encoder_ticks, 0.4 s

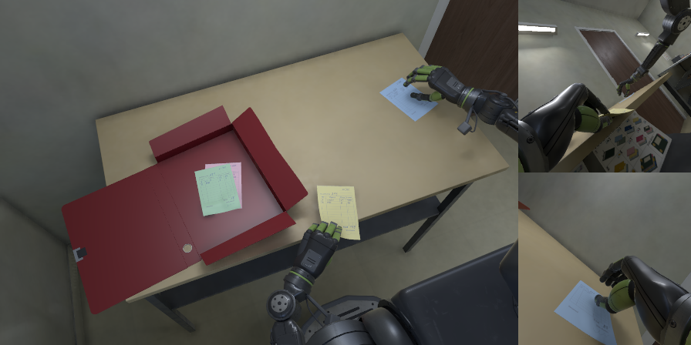R joints 30 49 -38 64 -17 27 70, 626 -344 39, 64 34 -69, 61 33 72, 26, tips 15 26 125, 21 67 125, 4 67 125, -12 68 122, -28 70 109. L joints -28 14 -8 112 116 -43 -107, 315 46 15, 51 -69 -52, -31 41 -86, 0, tips 15 -40 125, 16 -53 126, 7 -43 74, -10 -40 66, -21 -39 60. Torso joints 406. Base. Camera 48 313 904, 48 -15 -86, -35 -94 -4
2391,2601,1618,2775,1850,2354,2845,26,15,26,125,21,67,125,4,67,125,-12,68,122,-28,70,109,1734,2210,1956,3328,3363,1561,832,0,15,-40,125,16,-53,126,7,-43,74,-10,-40,66,-21,-39,60,406,0,0,2048

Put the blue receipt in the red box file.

2391,2602,1618,2776,1850,2353,2845,27,15,26,125,21,67,125,4,67,126,-12,68,122,-28,70,109,1835,2354,1870,3496,3150,1778,1201,0,16,-50,121,18,-43,122,7,-43,72,-10,-40,64,-21,-39,58,406,0,0,2048
